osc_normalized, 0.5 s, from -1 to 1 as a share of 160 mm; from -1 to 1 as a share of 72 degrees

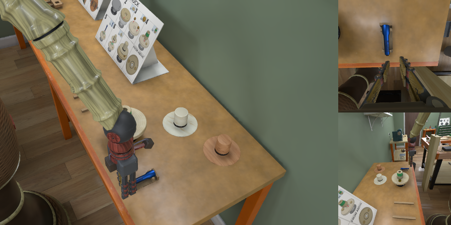R 424 -461 907, 0 -1 -100, 0 -100 1, 32. Camera 208 -961 1790, 41 57 -71, 84 -54 5

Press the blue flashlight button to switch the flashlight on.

[0.055, 0.015, -0.193, 0.005, 0.004, -0.014, 0.52]
